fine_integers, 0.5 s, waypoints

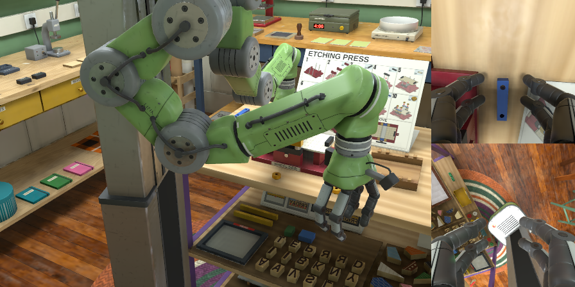R 345 -191 196, 0 0 -100, -65 -76 0, 48, tips 18 -32 146, 18 32 147, -18 32 146, -18 -32 147. L 179 604 34, 0 0 -100, 28 96 0, 56, tips 19 36 146, 18 -36 146, -18 -36 146, -18 36 146. Base. Camera 278 -943 715, -20 88 -43, 98 20 -4
34459,-19070,19588,29419,-10910,8,4762,1826,-3173,14636,1842,3189,14661,-1842,3185,14648,-1842,-3199,14667,17940,60411,3357,4450,31076,24,5567,1856,3601,14608,1842,-3566,14635,-1842,-3593,14636,-1842,3594,14634,0,0,0

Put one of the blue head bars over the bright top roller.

34458,-19075,19591,29421,-10911,-1,4806,1826,-3225,14634,1842,3197,14655,-1842,3193,14643,-1842,-3186,14664,17954,60327,1527,4445,31081,-22,2247,1855,1820,14617,1842,-1756,14645,-1842,-1784,14647,-1842,1780,14644,5,-9,0
